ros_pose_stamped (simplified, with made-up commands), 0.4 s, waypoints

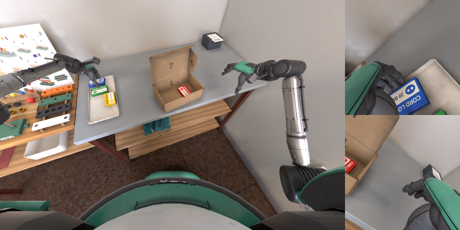R 545 -279 923, 21 7 -97, 90 37 23, 96, tips 15 -12 123, 21 103 125, 4 106 126, -12 107 121, -28 103 103. L 664 456 826, 1 0 -100, -95 -31 -1, 61, tips 15 -9 125, 21 -86 125, 4 -85 126, -13 -85 121, -27 -87 109. Base. Head 0 52. Camera 116 -1 1306, 53 0 -85, 0 -100 0
right_pose: {position: {x: 0.5451, y: -0.2794, z: 0.9230}, orientation: {x: 0.555, y: 0.824, z: 0.091, w: 0.068}}
right_gripper: {position: 0.0960}
right_thumb: {thumb_x: 0.0150, thumb_y: -0.0125, thumb_z: 0.1229}
right_index: {index_x: 0.0212, index_y: 0.1035, index_z: 0.1250}
right_middle: {middle_x: 0.0042, middle_y: 0.1064, middle_z: 0.1256}
right_ring: {ring_x: -0.0125, ring_y: 0.1068, ring_z: 0.1215}
right_little: {little_x: -0.0277, little_y: 0.1025, little_z: 0.1032}
left_pose: {position: {x: 0.6644, y: 0.4556, z: 0.8256}, orientation: {x: -0.810, y: 0.587, z: -0.004, w: 0.003}}
left_gripper: {position: 0.0612}
left_thumb: {thumb_x: 0.0148, thumb_y: -0.0094, thumb_z: 0.1245}
left_index: {index_x: 0.0212, index_y: -0.0864, index_z: 0.1253}
left_middle: {middle_x: 0.0040, middle_y: -0.0848, middle_z: 0.1256}
left_ring: {ring_x: -0.0128, ring_y: -0.0849, ring_z: 0.1215}
left_little: {little_x: -0.0273, little_y: -0.0873, little_z: 0.1089}
base: {forward: 0.0000, left: 0.0000, turn_left: 0.000}
head: {pan: -0.001, tilt: 0.907}

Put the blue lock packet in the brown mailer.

right_pose: {position: {x: 0.5460, y: -0.2789, z: 0.9227}, orientation: {x: 0.555, y: 0.824, z: 0.090, w: 0.068}}
right_thumb: {thumb_x: 0.0152, thumb_y: -0.0119, thumb_z: 0.1232}
right_index: {index_x: 0.0205, index_y: 0.1050, index_z: 0.1244}
right_middle: {middle_x: 0.0042, middle_y: 0.1066, middle_z: 0.1257}
right_ring: {ring_x: -0.0132, ring_y: 0.1062, ring_z: 0.1219}
right_little: {little_x: -0.0280, little_y: 0.1045, little_z: 0.1020}
left_pose: {position: {x: 0.6619, y: 0.4556, z: 0.8261}, orientation: {x: -0.810, y: 0.587, z: 0.003, w: -0.002}}
left_gripper: {position: 0.0533}
left_thumb: {thumb_x: 0.0153, thumb_y: -0.0169, thumb_z: 0.1240}
left_index: {index_x: 0.0211, index_y: -0.0817, index_z: 0.1252}
left_middle: {middle_x: 0.0040, middle_y: -0.0823, middle_z: 0.1251}
left_ring: {ring_x: -0.0128, ring_y: -0.0829, ring_z: 0.1215}
left_little: {little_x: -0.0273, little_y: -0.0853, little_z: 0.1089}
base: {forward: 0.0000, left: 0.0001, turn_left: 0.000}
head: {pan: -0.003, tilt: 0.905}
